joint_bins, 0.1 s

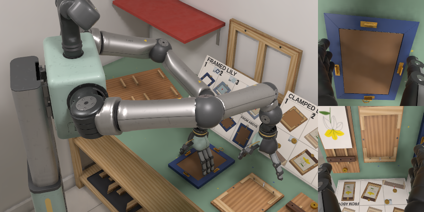R joints 102 26 -118 62 -75 20 8, 661 -274 234, -1 0 -100, -47 88 0, 126, tips 0 -82 141, 23 80 144, 0 80 143, -23 79 144. L joints 77 5 -105 71 -71 -1 95, 498 -15 54, -11 -4 -99, -47 88 2, 126, tips 0 77 144, 23 -78 144, 0 -78 144, -23 -78 144. Torso joints 815. Base. Camera -1 -1373 1443, 20 77 -61, 97 -25 -1

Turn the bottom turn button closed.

128 128 128 128 128 128 128 255 128 128 128 128 128 128 128 128 128 128 128 128 131 129 129 138 126 121 135 255 128 127 128 128 128 128 128 128 128 128 128 128 128 128 128 128
